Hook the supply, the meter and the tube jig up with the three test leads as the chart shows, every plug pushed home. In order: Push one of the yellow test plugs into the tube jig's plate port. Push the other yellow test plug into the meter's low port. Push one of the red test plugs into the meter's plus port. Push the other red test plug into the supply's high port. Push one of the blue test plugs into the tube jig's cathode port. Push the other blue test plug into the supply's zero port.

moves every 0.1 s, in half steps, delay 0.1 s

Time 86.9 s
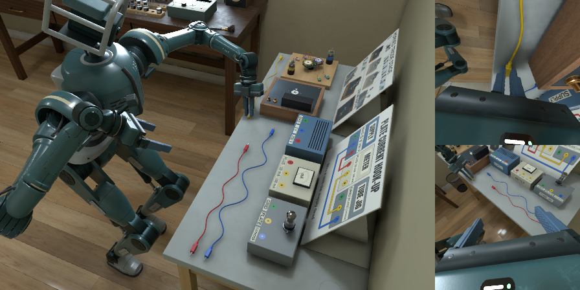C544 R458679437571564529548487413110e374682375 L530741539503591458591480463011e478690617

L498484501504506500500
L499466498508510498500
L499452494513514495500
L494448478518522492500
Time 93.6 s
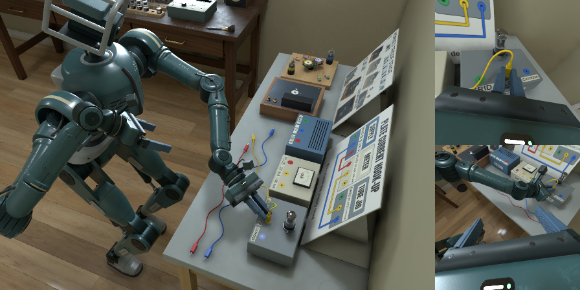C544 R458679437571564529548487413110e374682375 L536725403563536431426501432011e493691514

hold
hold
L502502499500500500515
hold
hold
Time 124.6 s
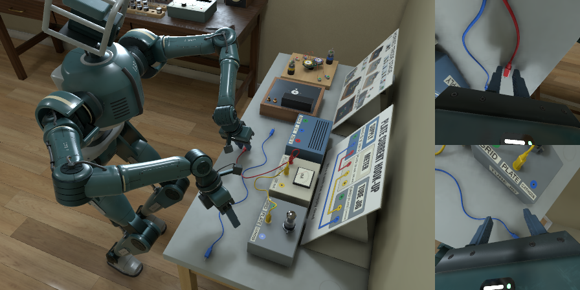C544 R506724400539591484544466417066e417662383 L525741493535590525415519550023e506665549

hold
hold
L500500500500500500477
hold
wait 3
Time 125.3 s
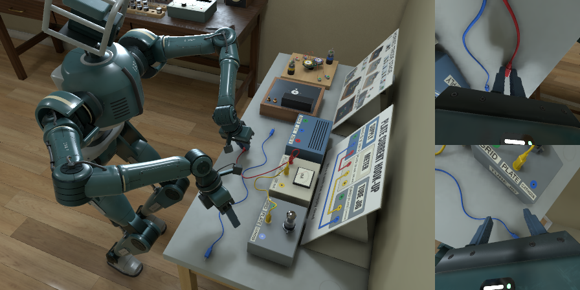C544 R506724400540590484544466417066e417662383 L524741493535590525415519550011e506665548

hold
L500494500498498501500
L499482498495498503500
L501464497491496505500
L502452499488494507500
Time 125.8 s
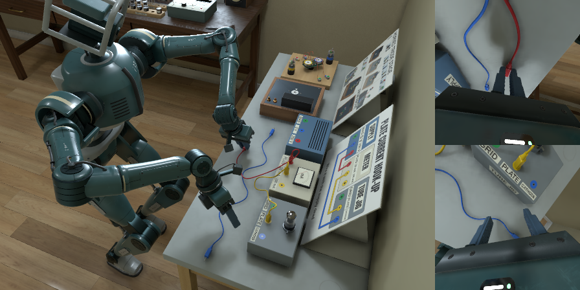C544 R506724400539591484544466417066e417662383 L524740492534591524415519549011e506664549

L504446500481490511500
L508448502474486515500
L514456504466482517500
L519468505460480519500
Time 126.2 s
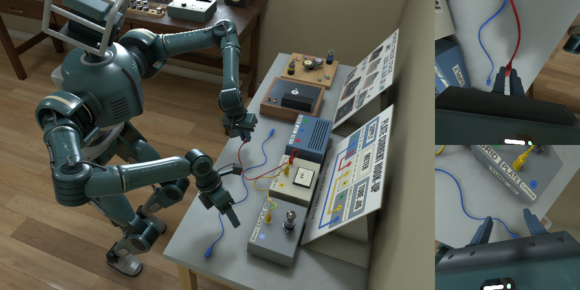C544 R506724400539591484544466417066e417662383 L525729492525596514410518540011e506661558

L524474505457480518500
L527476503456478516500
L528476500455476514500
L531476501453476511500
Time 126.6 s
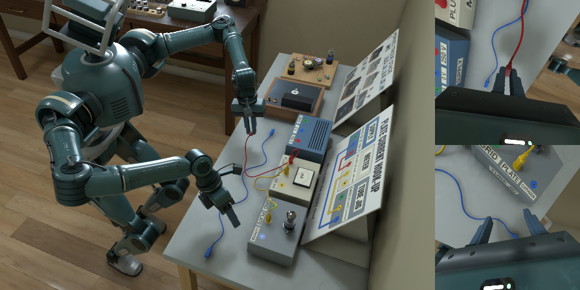C544 R506724400539591484544466417066e417662383 L530723493512598487403515521011e505664573

L532474500451478508500
L532474500453478507500
L536474498452476505500
L537476497453476502500e478522550
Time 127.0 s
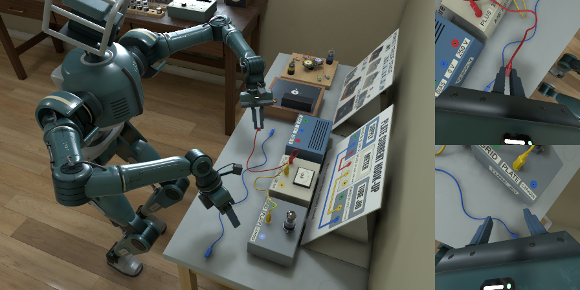C544 R506724400539591484544466417066e417662383 L536718493510589457401512500011e502670586

L537476497452476500500e478518545
L537474497453476499500e479522540
L540476497454476497500
L542480496456476496500
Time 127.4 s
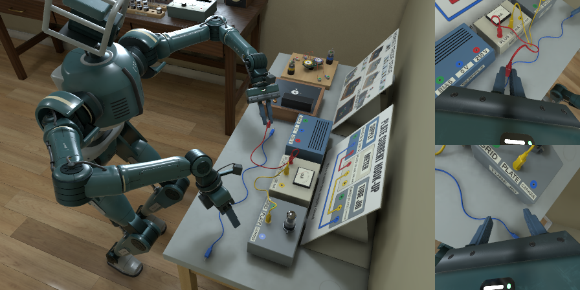C544 R506724400539591484544466417066e417662383 L544712492520570432402507479011e498675596

L542490492458476495500
L544498488464480493500
L540510486474484494500
L533514485481488495500
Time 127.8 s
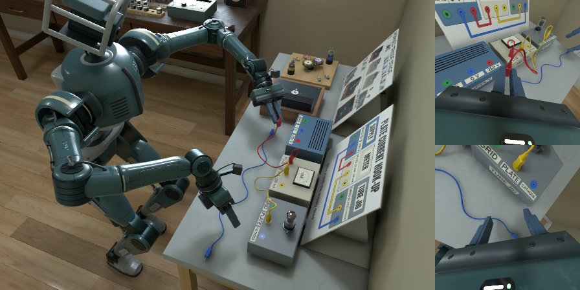C544 R506724400539591484544466417066e417662383 L553710491534547418408501462011e495680599

L518512492
hold
hold
L500500500
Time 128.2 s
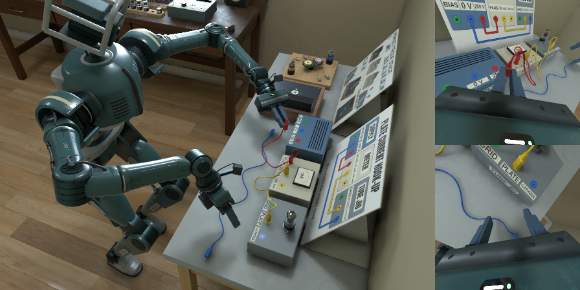C544 R506724400539591484544466417066e417662383 L558712489540539417410500457011e496683598

hold
L502500499
L507502496
L514504492
L524508486
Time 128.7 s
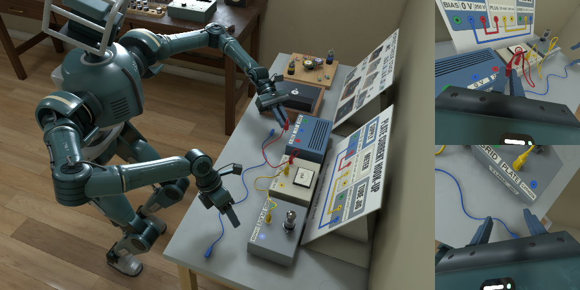C544 R506724400539591484544466417066e417662383 L559712488540539417410500457011e496683597

L535508484
L537510483
L534512487
L527510491
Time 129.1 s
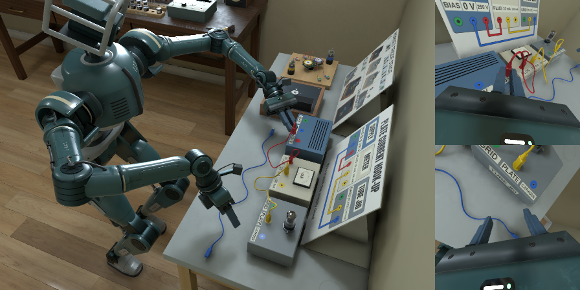C544 R506724400539591484544466417066e417662383 L565714485539539417410500457011e499686592

L519508493
L510504497
hold
hold
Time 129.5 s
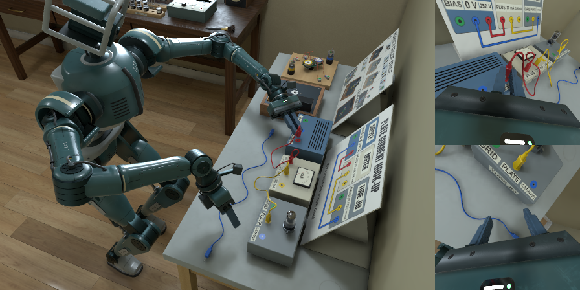C544 R506724400539591484544466417066e417662383 L569716484539539417410500457011e501689588

hold
L502504499502500499500
L503508498
L502510496
L501510497
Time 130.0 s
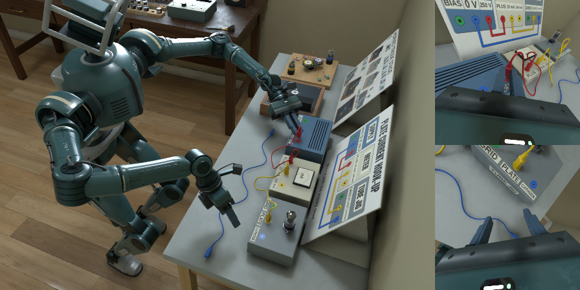C544 R506724400539591484544466417066e417662383 L569717484539540417410501457011e501689587

L500510500501500502500
L500514500
L501516502
L501518502503500501500
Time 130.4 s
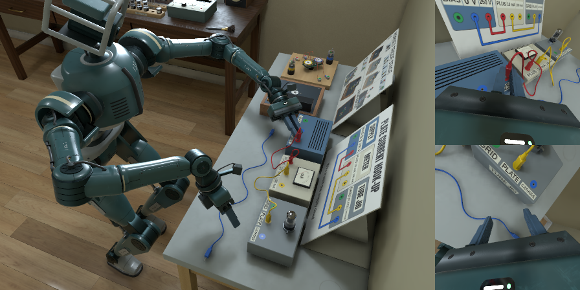C544 R506724400540590484544466417066e417662383 L569718483539540417410500457011e501690587

L501522502
L499522503
L500524504504498502500
L500528504
